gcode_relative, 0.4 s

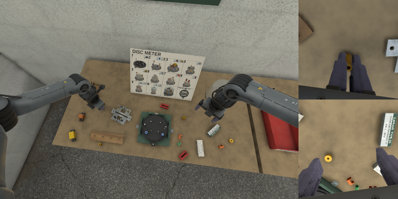R 480 -270 138, 0 0 -100, -56 -83 0, 94. L 483 354 27, 0 0 -100, -51 -86 0, 12. Base. Head 7 66. Camera 219 7 835, 40 5 -91, 12 -99 0

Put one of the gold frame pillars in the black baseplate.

T2 G91 G1 X-3.2 Y-9.5 Z22.2 A0.0 B0.0 C0.0 S8.1
